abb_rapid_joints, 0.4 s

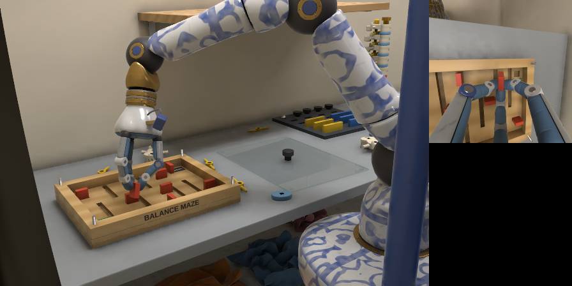R joints -46 27 1 85 24 68 -23, 335 438 83, -26 29 -92, 50 86 13, 5, tips 0 -11 146, 10 7 146, -7 4 146. Torso joints 374. Base. Camera -449 739 433, 81 -50 -32, -54 -84 -3
MoveAbsJ [-46.3,26.7,1.0,84.7,24.4,68.0,-23.2], vmax, fine, tool0;
g_MoveTo 4.8;
Set_thumb [0.0,-11.0,146.2];
Set_index [10.0,6.9,145.9];
Set_middle [-6.7,4.3,145.6];
Set_torso [373.8];
Set_base [0.0,0.0,0.0];

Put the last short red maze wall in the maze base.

MoveAbsJ [-46.4,28.6,1.5,86.7,23.8,64.6,-25.0], vmax, fine, tool0;
g_MoveTo 0.0;
Set_thumb [-2.0,-0.1,140.2];
Set_index [-2.9,-4.1,136.9];
Set_middle [1.2,1.1,141.5];
